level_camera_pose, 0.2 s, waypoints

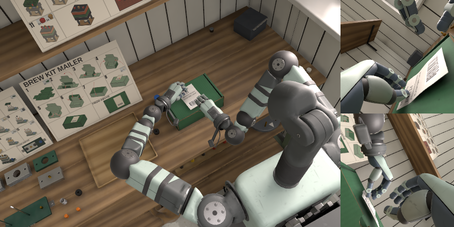R -13 1052 661, -32 59 74, -51 -77 39, 14, tips 12 26 104, 17 53 105, 3 53 106, -10 53 102. L -81 1086 746, 35 78 52, -46 62 -63, 5, tips 13 -31 105, 18 -49 106, 4 -49 105, -11 -49 103. Base. Camera 2030, -11 85 51, 99 13 0
R497763415468559574449423539014t500500500i500500500m500500500r500500500 L480771437535578552454562437005t500500500i500500500m500500500r500500500 B500500500

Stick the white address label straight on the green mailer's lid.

R494762424465566566450427546014t500500501 L480774436535579550454561436023t498518501m500499500
